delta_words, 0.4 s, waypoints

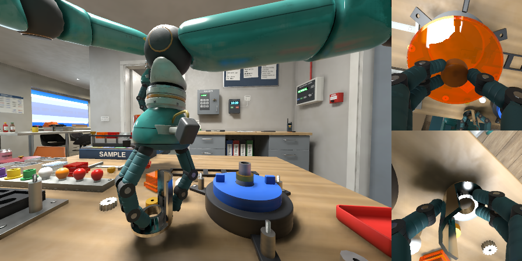R -53 120 197, -5 100 -4, -81 -6 -58, 37, tips 0 -25 145, 12 28 146, -12 31 146. L -158 -64 496, 0 100 0, 100 0 6, 25, tips 0 21 145, 12 -21 146, -12 -23 146. Base. Camera 163, 0 3 100, 100 0 0

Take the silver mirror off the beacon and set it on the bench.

R left 3 down 24 near 1 cw 1 close 14t500506499i500496499m500496500 L up 1 close 15t500479491i500516494m500517494 B500500500
